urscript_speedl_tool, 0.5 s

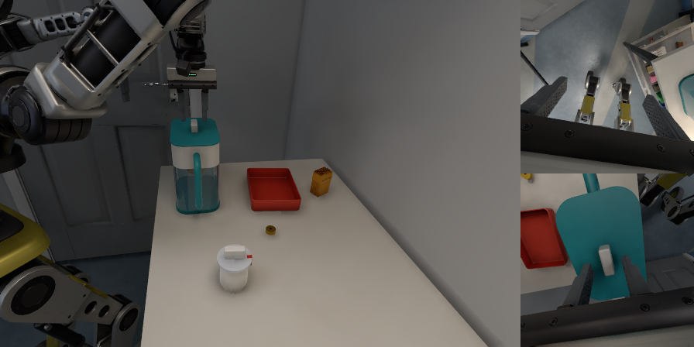R -150 258 706, 0 100 0, -97 0 -24, 42. L -445 279 904, 0 100 0, 90 0 -45, 110. Base. Camera 501, 4 51 86, 100 -7 0

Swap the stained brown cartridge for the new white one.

speedl(in_tool([0.000, -0.001, 0.037, 0.00, 0.00, 0.01]), a=5) # right
rq_move(158) # right
speedl(in_tool([0.000, 0.000, 0.000, 0.00, 0.00, 0.00]), a=5) # left
rq_move(0) # left
set_base([0.000, 0.000, 0.000])
